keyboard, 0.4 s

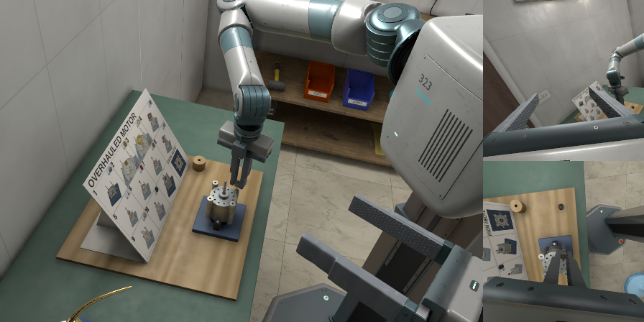R 98 817 795, 0 100 0, 90 0 -43, 15. L 167 392 324, -76 7 65, 64 27 72, 128. Base. Camera 1783, 9 68 73, 99 -13 0

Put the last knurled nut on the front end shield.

R> s1 x15
